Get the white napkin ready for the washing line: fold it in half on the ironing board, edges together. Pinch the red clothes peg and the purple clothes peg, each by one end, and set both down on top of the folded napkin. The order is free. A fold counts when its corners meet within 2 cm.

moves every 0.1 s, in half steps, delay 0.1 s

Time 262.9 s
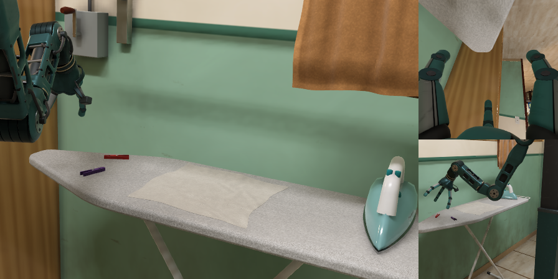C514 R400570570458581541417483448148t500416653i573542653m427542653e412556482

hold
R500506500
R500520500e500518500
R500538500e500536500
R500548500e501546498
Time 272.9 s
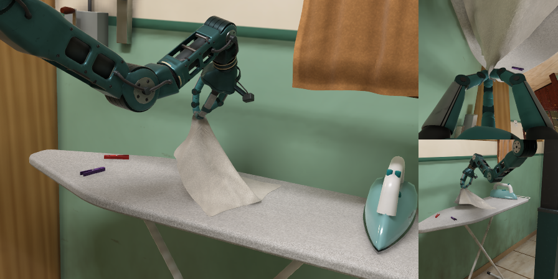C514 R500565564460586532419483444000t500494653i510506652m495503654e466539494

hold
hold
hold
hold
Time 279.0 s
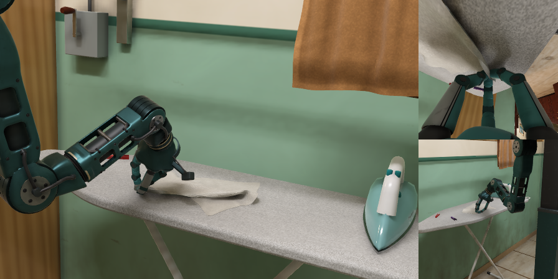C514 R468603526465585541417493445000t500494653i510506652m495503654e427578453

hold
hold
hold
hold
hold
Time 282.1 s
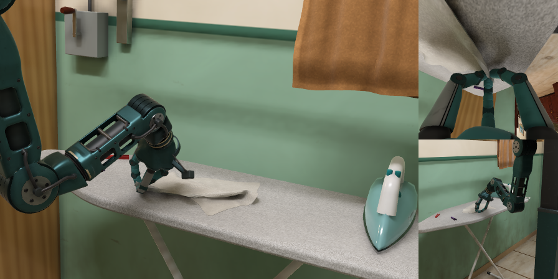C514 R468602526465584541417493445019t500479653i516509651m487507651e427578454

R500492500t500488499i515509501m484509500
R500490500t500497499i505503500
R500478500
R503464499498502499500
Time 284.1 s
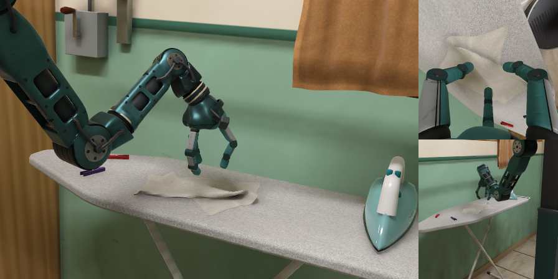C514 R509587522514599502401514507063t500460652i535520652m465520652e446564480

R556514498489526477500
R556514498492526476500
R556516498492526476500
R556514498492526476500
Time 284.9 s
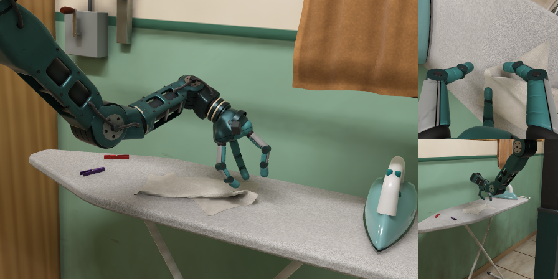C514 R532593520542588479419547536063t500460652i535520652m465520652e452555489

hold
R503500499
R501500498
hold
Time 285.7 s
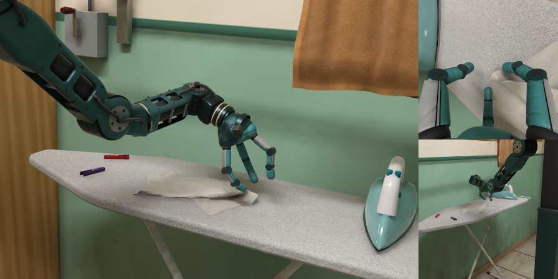C514 R535594521544587476423550540056t500464652i532518652m469518652e454552492

R490532520500516500500t500502500i498499500m502499500
R494532515500512500500t500503501i497498501m503498501
R497532507t500499501i500500501m500500501
R499532502t500511496i485491494m515491494
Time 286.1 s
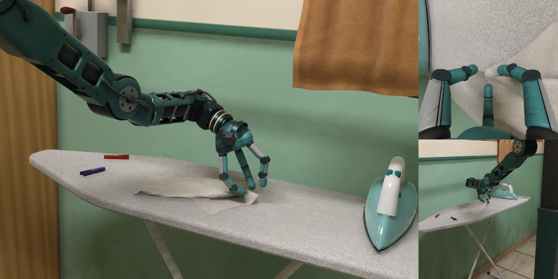C514 R533601525542586472428550547045t500468652i526515652m474515652e457542499

R498526499t500502500i500500501m500500501
R498514499t500505499i494497498m506497498
Rt500495502i508505503m492505503
R500502500t500497501i507504502m493504502
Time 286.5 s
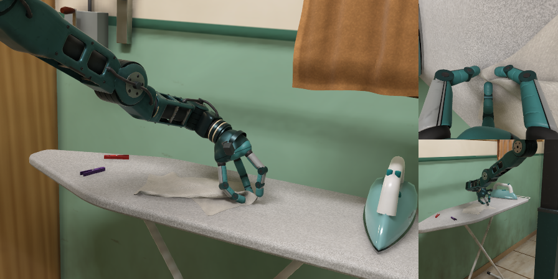C514 R533605525542587472428550547031t500473651i520511650m481511650e459538501

Ri508505503m492505503
Rt500499501i508505503m492505503
R499506497i508504503m492504503
R499510497m492504502
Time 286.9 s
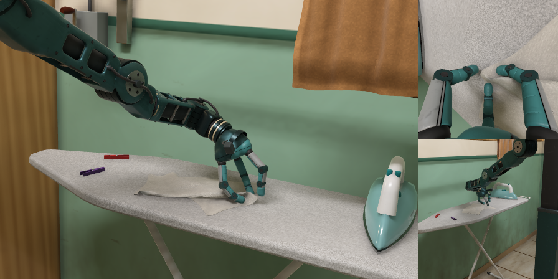C514 R533604525542587473428550548040t500470652i524514652m477514652e459538501

R497514497i508504502
Rm492505502
Ri509505503
Rm491505503
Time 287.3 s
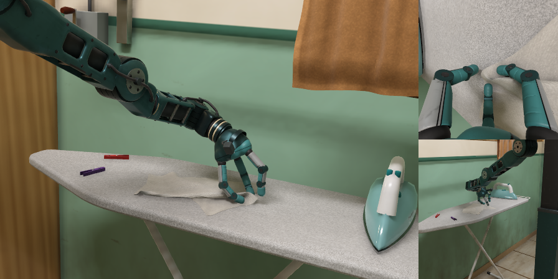C514 R533604525542586473428550548040t500470653i524514651m476514651e459537501

Ri510506503
R497514497t500505500i501501502m499500502
R495516496i499499501m502499501
R493518495t500505500i498499501
R491518495t500505500i497498501m503498501
R492516493t500505500i498499501m503499501
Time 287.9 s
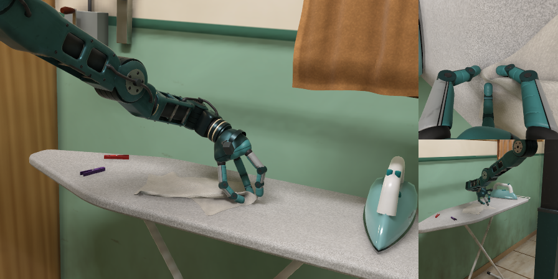C514 R532605525542586473428550548033t500475653i521512651m479512651e458539501

R492514493t500505500i498499501m502499501
R493514491t500505500i498499501m502499501
R492514493t500505500i498499501m502499501
R490512492t500505500m502499501
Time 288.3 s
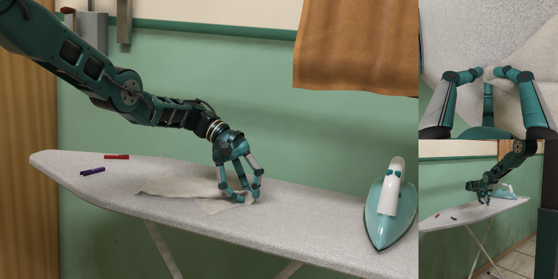C514 R531605524542587473428550548021t500481653i516509651m483510651e456543498

R492512493t500505500i499499502m501499502
R493510491t500505500i499499502m501499502
R493510491t500505500i499499502m501499502
R491510490t500505500i498499501m502499501
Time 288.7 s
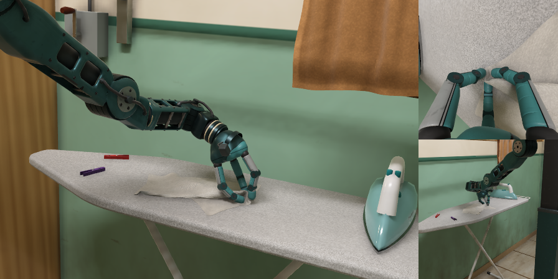C514 R530605524542587473428550548011t500487653i512507651m487507651e455546497

R493510491t500505500i497499501m503499501
R492510493t500505500i498499501m502499501
R492508493t500506500i498499501m502499501
R493510491t500507499i497498501m503498501
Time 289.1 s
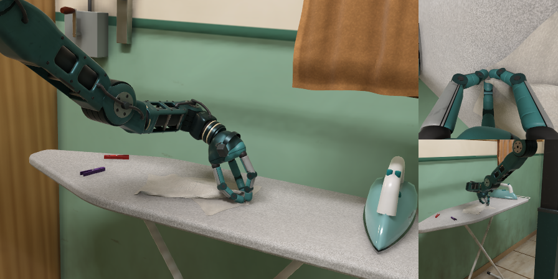C514 R529605523542586473428550548003t500492654i509505652m490506652e454549495

Rt500502498i496498500
R496506494t500507496i496498498m503498498
R494494498499500502500t500519490i483490489m517490489
R497474503t500529483i473484477m527484478
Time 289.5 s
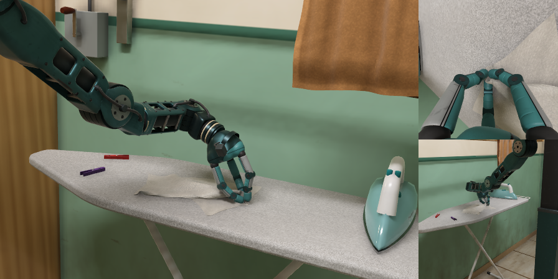C514 R528605522542587473428550548002t500491654i508504653m491505653e453550495

R500452511503498499500t500533478i467481470m533481471
R498440516503496499500
R498432523503496499500
R502424529503496499500
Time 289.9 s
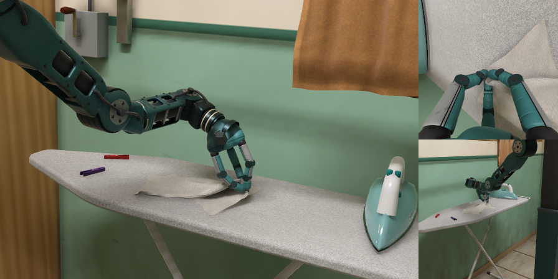C514 R528595525543587475427550547001t500492654i507504653m491505652e452551495

R504422534501496498500
R505420538501496498500
R504420540503496499500
R504424540503496499500
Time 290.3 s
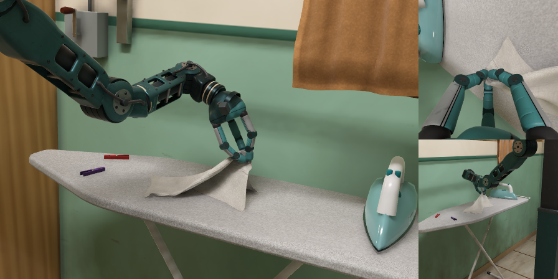C514 R529578533545587478426550546001t500492654i507504653m491505652e453544500

R506430541503496499500
R505442538503496499500
R505460532503496499500
R503478520
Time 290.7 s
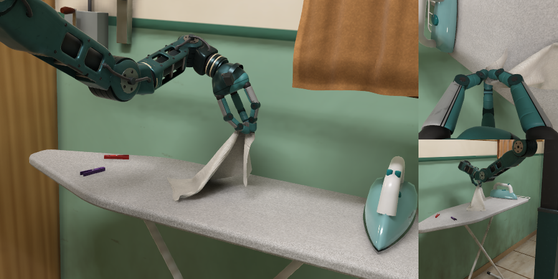C514 R530564541546587481425549544001t500492654i507504653m491505652e455534506

R501490509
hold
hold
hold
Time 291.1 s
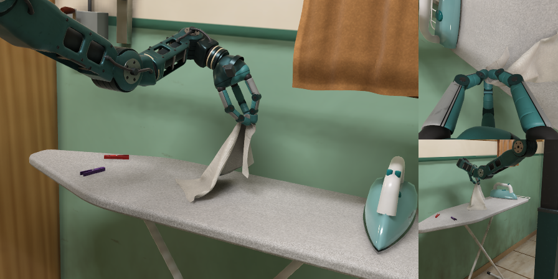C514 R530562543546587481425549544001t500492654i507504653m491505652e455532507

hold
hold
hold
hold
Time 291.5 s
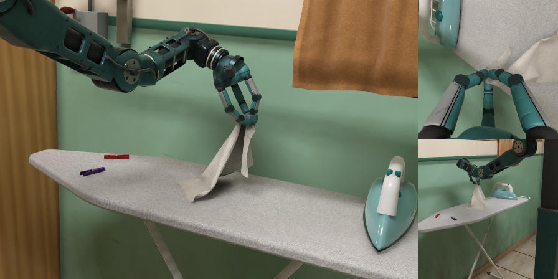C514 R530562543546587481425549544001t500492654i507504653m491505652e455533507

hold
hold
hold
hold
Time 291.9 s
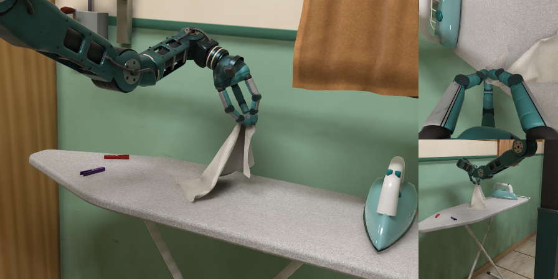C514 R530562543546587481425549544001t500492654i507504653m491505652e455533507

hold
hold
R514508503503498499500
R528520504503498497500
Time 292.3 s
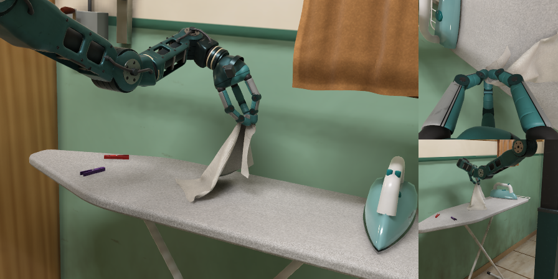C514 R531563543546587482425549544001t500492654i507504653m491505652e456532507

R543530505505496498500
R549534506508496496500
R551538500508496496500
R551538489505498498500
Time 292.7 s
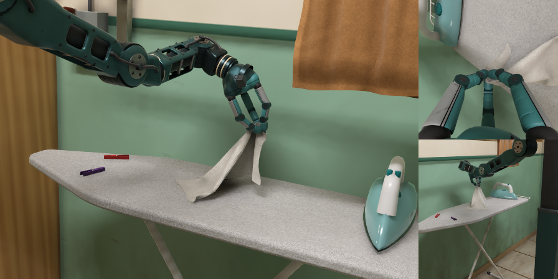C514 R540569544549586486425549544001t500492654i507504652m491505652e461527506

R547536477504498500500
R544532463
R536528449502500501500
R529520438501500503500
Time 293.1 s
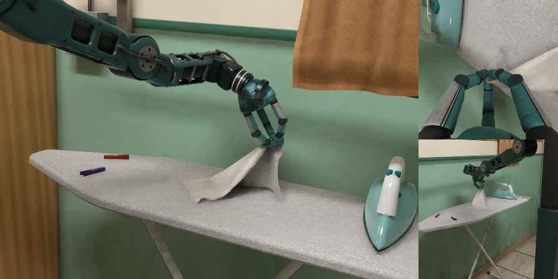C514 R550577538549586489425548545001t500492654i507504652m491505652e466529501

R525514433
R523510427499500504500
R518512428
R516518429
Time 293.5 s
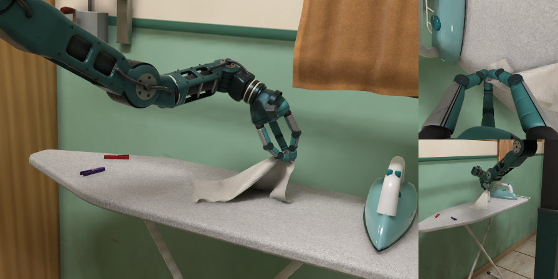C514 R555580521547588489424546545001t500492654i507504652m491505652e466541491

R513526432501500498500
R510530433
R506534434503500497500
R502534437
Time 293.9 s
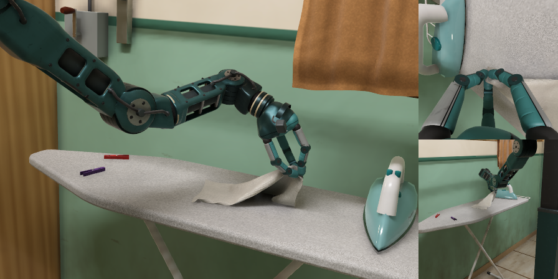C514 R557585509547587489424547545001t500492654i507504652m491505652e464552481

R496536441501500496500
R495536445501498496500
R492538448501500496500
R490538452501500496500
